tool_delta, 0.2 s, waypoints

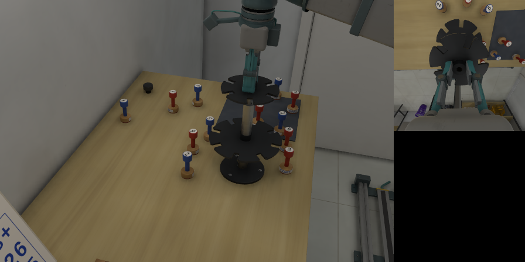R 120 420 770, 0 100 0, 26 0 96, 27. Base. Camera 664, 1 58 81, 100 -1 0

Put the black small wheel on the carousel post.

R500499514500500500490
